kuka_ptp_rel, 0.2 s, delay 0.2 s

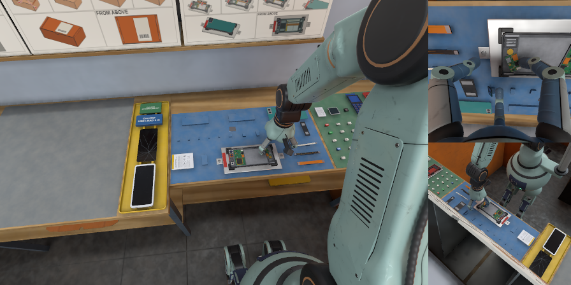R joints 6 23 120 -3 27 -63, 400 -52 857, 2 -4 -100, 50 86 -3, 77, tips 0 -47 146, 40 23 147, -40 23 147. Torso joints 254. Base. Camera 42 203 1488, 53 -6 -85, -10 -99 0

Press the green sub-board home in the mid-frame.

PTP_REL {A1 0.17, A2 0.15, A3 -0.37, A4 0.08, A5 0.21, A6 -0.24}
